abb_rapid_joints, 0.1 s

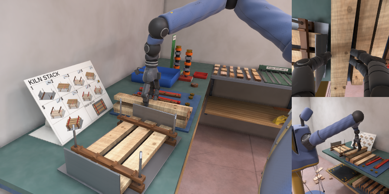R joints 122 28 -124 110 -65 20 -116, 727 -131 968, -1 0 -100, 23 -97 0, 52, tips 0 -38 176, 15 37 178, -15 37 178. Torso joints 624. Base. Camera 193 617 1372, 55 -74 -39, -79 -61 5
MoveAbsJ [122.1,28.4,-123.5,110.0,-64.9,20.5,-115.7], vmax, fine, tool0;
g_MoveTo 52.0;
Set_thumb [0.0,-37.6,176.3];
Set_index [15.2,36.9,177.8];
Set_middle [-15.2,36.9,178.1];
Set_torso [623.5];
Set_base [0.0,0.0,0.0];

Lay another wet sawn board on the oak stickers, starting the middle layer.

MoveAbsJ [124.2,27.2,-120.9,110.9,-66.6,23.2,-106.9], vmax, fine, tool0;
g_MoveTo 37.1;
Set_thumb [0.0,-14.4,169.4];
Set_index [15.2,19.0,173.8];
Set_middle [-15.2,18.0,173.2];
Set_torso [624.3];
